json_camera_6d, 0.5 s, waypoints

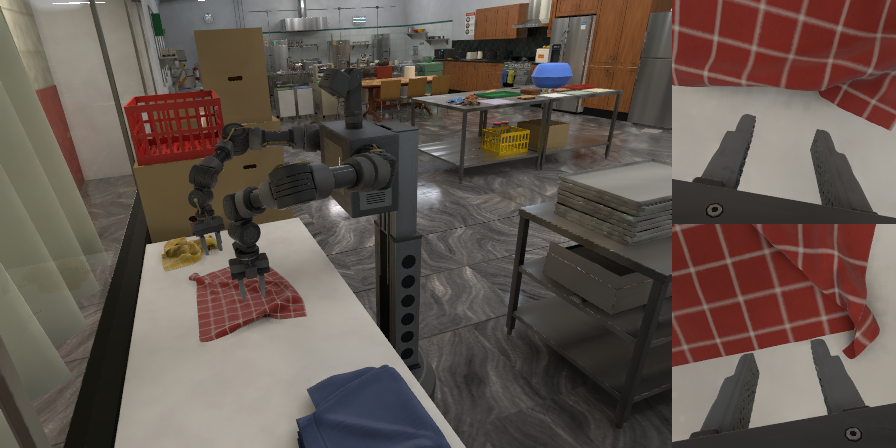R -467 98 1605, 14 95 29, -80 28 -53, 43. L -250 212 1277, 5 92 40, 94 -17 29, 46. Base. Camera 1604, -5 -92 -40
{"right": {"position": [-0.467, 0.098, 1.605], "rotation": [0.580, 0.160, -0.798, -0.803, 0.275, -0.529], "gripper": 0.043}, "left": {"position": [-0.250, 0.212, 1.277], "rotation": [-0.332, -0.359, 0.872, 0.942, -0.175, 0.287], "gripper": 0.046}, "base": [0.000, 0.000, 0.000]}

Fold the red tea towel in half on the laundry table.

{"right": {"position": [-0.465, 0.148, 1.626], "rotation": [0.580, 0.161, -0.798, -0.803, 0.275, -0.529], "gripper": 0.043}, "left": {"position": [-0.247, 0.256, 1.296], "rotation": [-0.332, -0.360, 0.872, 0.942, -0.174, 0.286], "gripper": 0.046}, "base": [0.000, 0.000, 0.000]}
